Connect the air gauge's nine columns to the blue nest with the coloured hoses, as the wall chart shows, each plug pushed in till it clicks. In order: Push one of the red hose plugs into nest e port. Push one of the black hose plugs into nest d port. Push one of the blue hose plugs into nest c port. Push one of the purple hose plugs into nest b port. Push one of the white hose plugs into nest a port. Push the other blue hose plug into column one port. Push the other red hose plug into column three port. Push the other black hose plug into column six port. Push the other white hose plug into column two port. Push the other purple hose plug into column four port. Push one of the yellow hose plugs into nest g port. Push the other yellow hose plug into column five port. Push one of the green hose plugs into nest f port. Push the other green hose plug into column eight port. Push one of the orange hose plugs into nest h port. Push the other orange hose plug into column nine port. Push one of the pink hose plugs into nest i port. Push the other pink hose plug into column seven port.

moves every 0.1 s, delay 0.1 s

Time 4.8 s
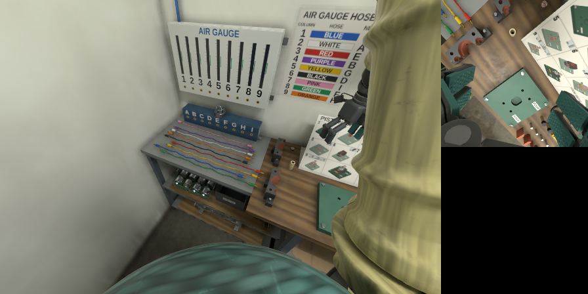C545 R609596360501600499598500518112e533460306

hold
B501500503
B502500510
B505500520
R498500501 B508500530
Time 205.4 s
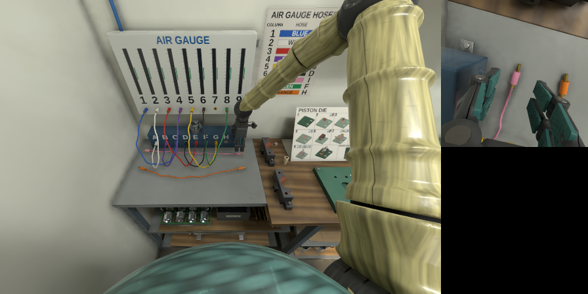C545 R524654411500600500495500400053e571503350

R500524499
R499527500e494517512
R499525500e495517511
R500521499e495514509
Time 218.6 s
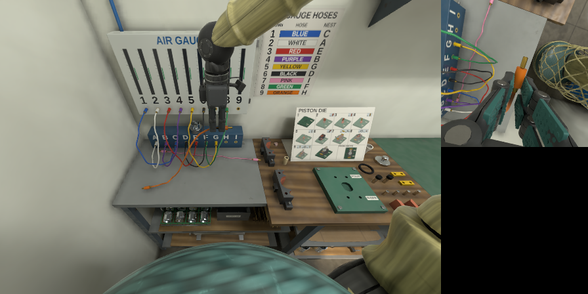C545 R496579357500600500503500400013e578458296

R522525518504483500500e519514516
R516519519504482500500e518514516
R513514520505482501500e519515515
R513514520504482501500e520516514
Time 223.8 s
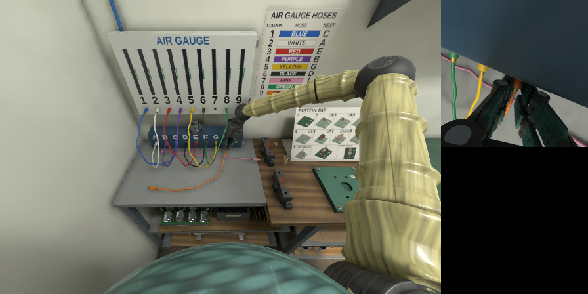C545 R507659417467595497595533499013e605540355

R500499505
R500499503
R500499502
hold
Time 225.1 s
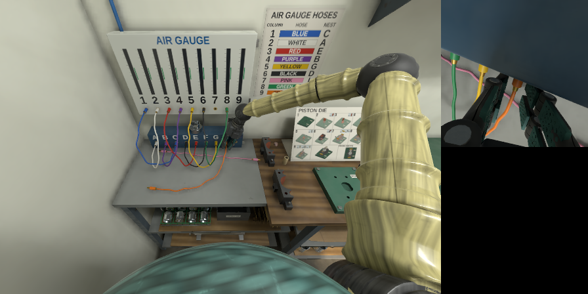C545 R507659416467594500594533500028e605538354

R505483491e513493491
R510466484
R514453484500500500500
R515450488499500500500e524478477
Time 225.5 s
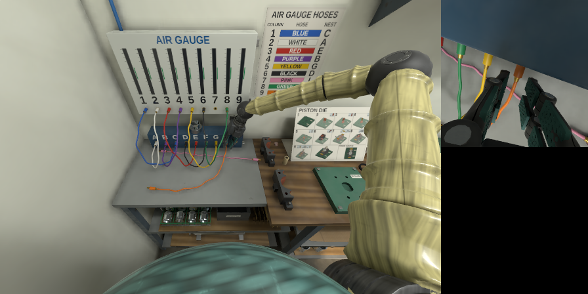C545 R509652413467594500594533500027e610534350

R514449494e522481478
R514448496e520482478
R515446497e519482478
R515446496e517484479
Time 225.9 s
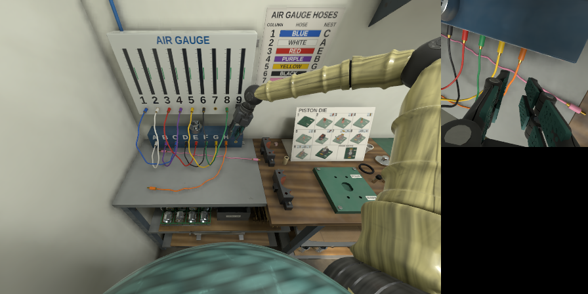C545 R515630410467594500594533500027e619525340

R514446496e516484479
R513447497e514485480
R511447496500499499500e511485481
R506448492500496499503e506485484
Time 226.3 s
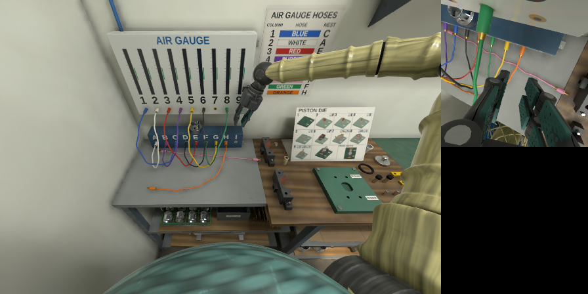C545 R522607409467594500594533500027e626518331

R490459485499491498500e494484494
R472472480499486496504e482483505
R459486478500483495500e472484513
R455496477501482495500e468486516
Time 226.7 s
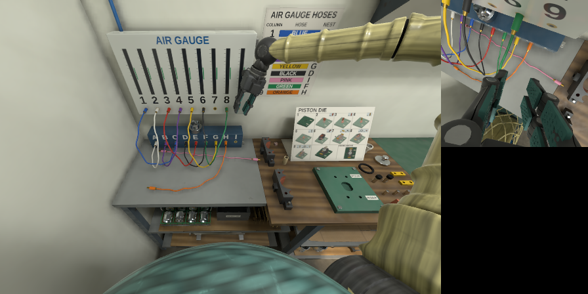C545 R518590403469595496595531511033e624512328

R456500476501481496503e467489517
R457499476501481496505e466489517
R456500476501482496500e464490516
R455500476502482496503e463490515
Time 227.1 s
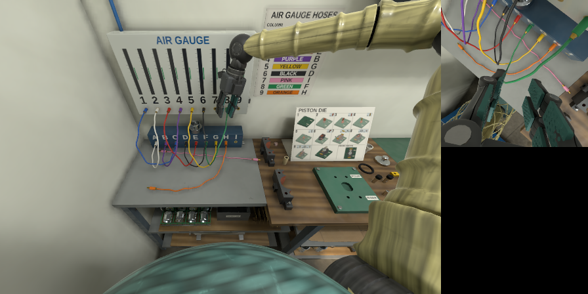C545 R499589393478597490590524537038e610506335

R455500477502482497500e462491514
R456499477502482497500e461491513
R457500477503483497500e461493512
R456500477503482497505e460492510
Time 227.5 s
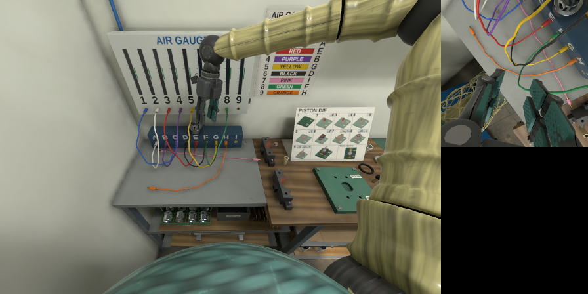C545 R480588384487598489578518561041e594502341

R456499476503482498500e458492509
R455499476503482498500e458494508
R456500477504482498500e457495507
R456501477504482498505e457496506
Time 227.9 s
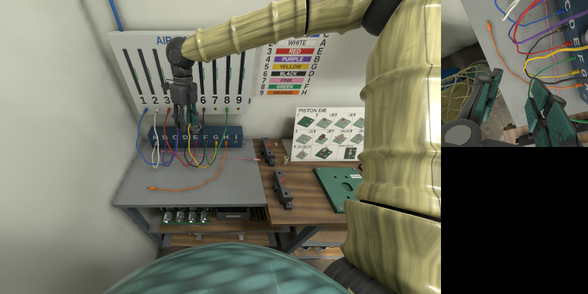C545 R461588374494599491559511580046e576498345

R456502477504482498500e456497505
R455505477504483499500e455499504
R456513477503484499500e455503504
R459523478503485499503e455507505
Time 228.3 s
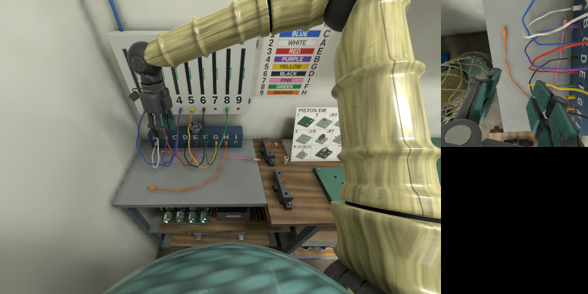C545 R442589364499600495536505593051e556497348

R465534482503488500500e460512507
R472542485502491501500e465515508
R481549489e471519510
R487552493501498501500e475522510
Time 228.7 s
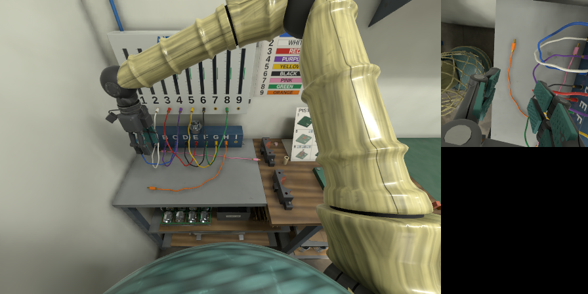C545 R427603357501600499518501598054e538502351

R491554495e477524510
R492554495e478524510
R493554496e478525510
R494553497e479526509
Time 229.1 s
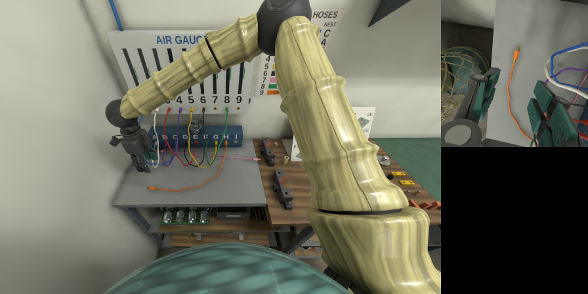C545 R421625354500600500516500599054e527511355

R497551499500501500500e482526508
R499548499e484524507
R500535499e489518505
R501522500
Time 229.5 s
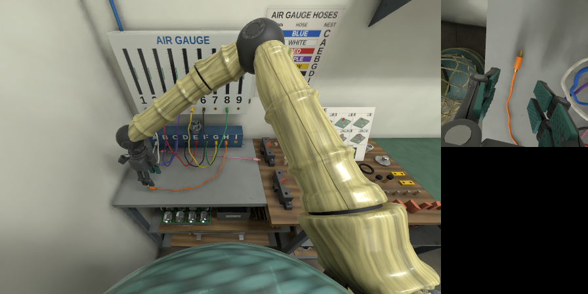C545 R419648353501600499517500599054e519523359

R500509500
hold
hold
hold
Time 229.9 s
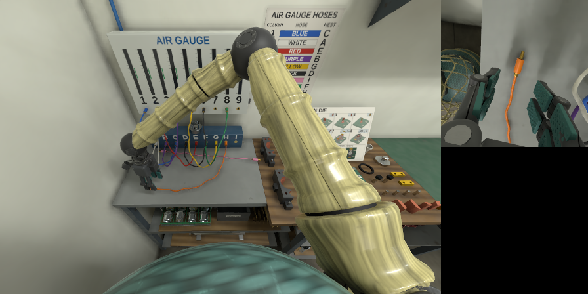C545 R419654353500600500517500599054e517526359

hold
R501500500
R501500501
hold
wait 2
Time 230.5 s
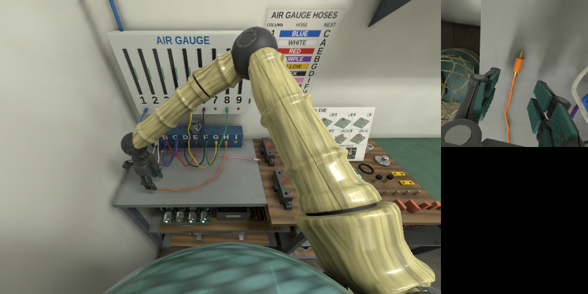C545 R420654353500600500517500599054e517526359

R500511500500498501483
R500523500500497502471
R500527500500497502500e495517505
R499524500501498501486e496516505
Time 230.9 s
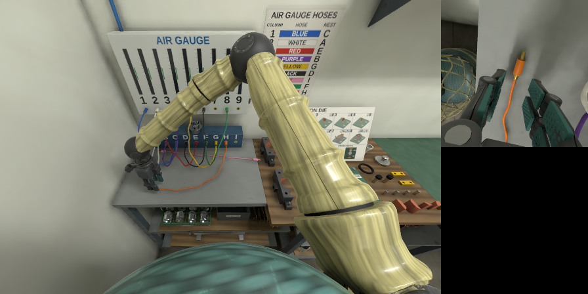C545 R420660353499600500514501599027e516528360

R500521499501499501500e494514503
R500517500
R500510500
hold
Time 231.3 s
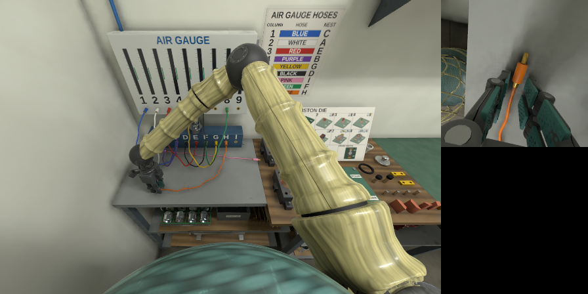C545 R420668353498600500513500599024e514534362

hold
R500499499500500500476
hold
R500500500
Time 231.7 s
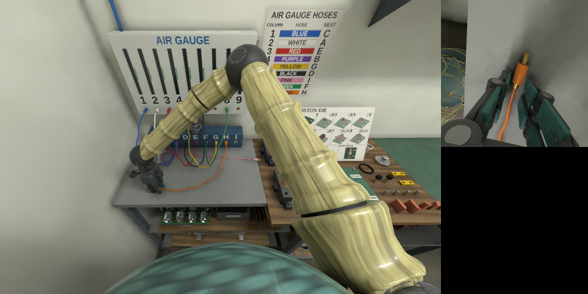C545 R420669353498600500513500599016e514534362

hold
hold
hold
R502484500500501500500
R505470500500504500500
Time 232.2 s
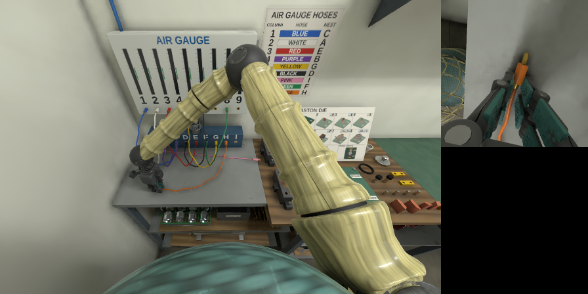C545 R420668353498600500513500599014e514534362

R512467499500510500500e518475496
R520474498499516500500
R524480500499518500500
R525483500500519500500
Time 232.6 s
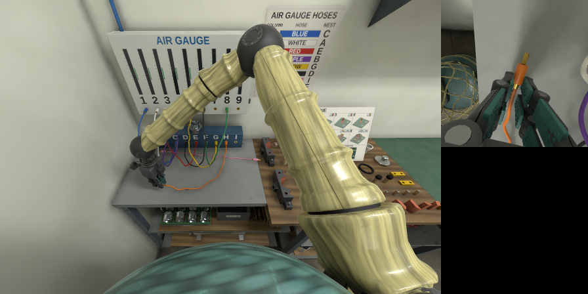C545 R426656353497600501530500596014e521524360

R526483499500519500500e521476493
R528481499500519499500e524478494
R532479501500519499500
R535478501500518500500
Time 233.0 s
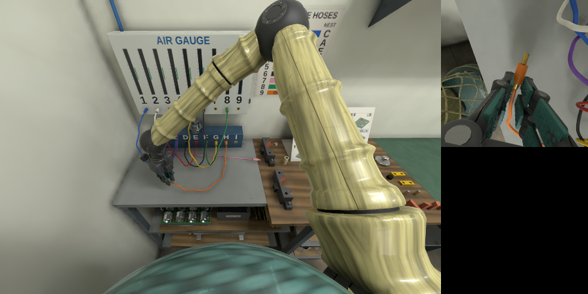C545 R438648352498600502555500583014e530514357

R539474501500518500500e537473487
R543471502500518500500e543473486
R546470503500517500500e546473483
R547470503500516500500e548474481
